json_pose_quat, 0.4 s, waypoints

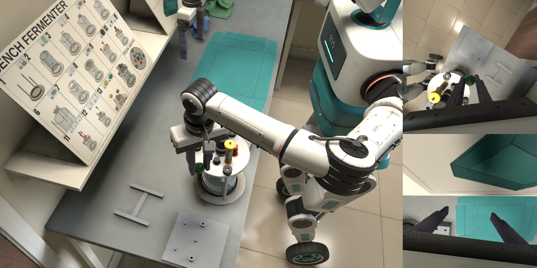R 550 -240 232, 0 0 -100, -39 -92 0, 128. L 512 304 238, 0 1 -100, 92 39 1, 30. Base. Camera 501 791 973, 1 -63 -77, -100 -2 0
{"right": {"position": [0.550, -0.240, 0.232], "rotation": [0.001, -0.980, 0.199, 0.000], "gripper": 0.128}, "left": {"position": [0.512, 0.304, 0.238], "rotation": [0.000, -0.553, -0.833, -0.003], "gripper": 0.030}, "base": [0.000, 0.000, 0.000]}

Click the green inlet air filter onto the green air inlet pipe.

{"left": {"position": [0.486, 0.213, 0.277], "rotation": [0.000, -0.595, -0.804, 0.003], "gripper": 0.019}}
